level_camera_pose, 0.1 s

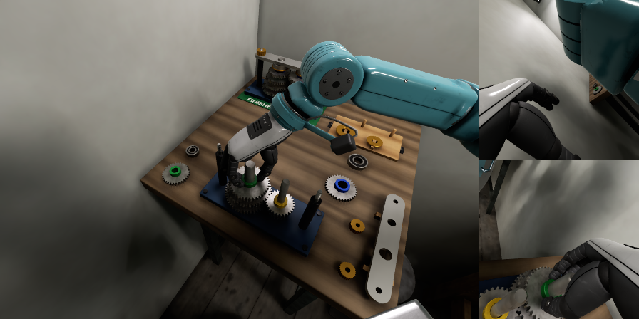R 18 348 250, 0 100 0, -99 0 -14, 25, tips 15 25 124, 24 65 125, 6 66 126. L -360 228 -130, 10 88 47, -20 48 -85, 96, tips 15 12 123, 21 -106 124, 4 -106 125. Base. Head -16 50. Camera 433, 0 76 65, 100 0 0
R505587313500600500401500486025t500500500i500500500m500500500 L410557217510588547480548415096t500500500i500500500m500500500 B500500500 E500500

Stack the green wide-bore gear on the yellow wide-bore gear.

R505583313500600500401500486028t500499500i500501500m500501500
